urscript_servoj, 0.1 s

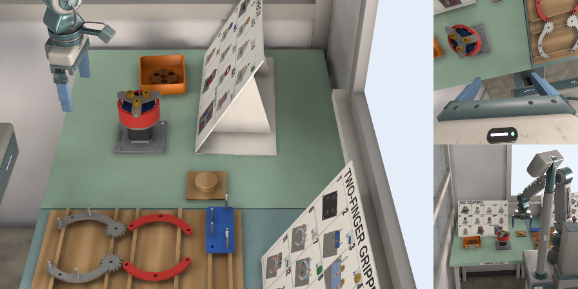R joints -51 2 -13 132 1 45 46, 322 206 228, 1 1 -100, -15 -99 -1, 110. Torso joints 496. Base. Camera 631 -1022 1104, -1 77 -64, 100 1 0
servoj([-0.8957, 0.0413, -0.2349, 2.3028, 0.0158, 0.7840, 0.7971])
rq_move(0)
set_torso([0.496])
set_base([0.000, 0.000, 0.0000])

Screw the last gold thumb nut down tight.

servoj([-0.8889, 0.0096, -0.2271, 2.3312, 0.0025, 0.7940, 0.6589])
